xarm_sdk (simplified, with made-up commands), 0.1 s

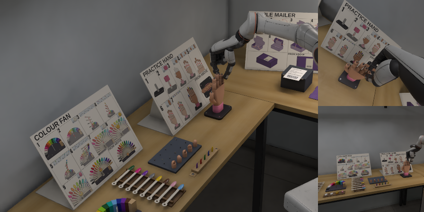R 738 69 178, 2 2 -100, 89 45 3, 6, tips 22 46 176, 23 81 178, 9 64 90, -14 60 79, -31 59 72. Base. Camera -857 1221 1200, 76 -40 -51, -49 -87 -6
arm.set_servo_cartesian([737.6, 68.7, 178.0, 178.2, -0.7, 116.6])
arm.set_gripper_position(35)
arm.move_thumb(21.7, 45.7, 176.5)
arm.move_index(22.8, 81.0, 178.1)
arm.move_middle(9.5, 64.1, 89.6)
arm.move_ring(-14.2, 60.3, 79.4)
arm.move_little(-31.2, 59.4, 71.9)
base.move(0.0, 0.0, 0.0)

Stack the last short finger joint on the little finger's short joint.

arm.set_servo_cartesian([738.2, 68.2, 179.0, 178.2, -0.7, 116.6])
arm.set_gripper_position(49)
arm.move_thumb(21.8, 44.4, 176.5)
arm.move_index(22.8, 83.0, 178.1)
arm.move_middle(9.4, 64.1, 89.5)
arm.move_ring(-14.4, 59.1, 79.3)
arm.move_little(-30.5, 59.4, 71.8)
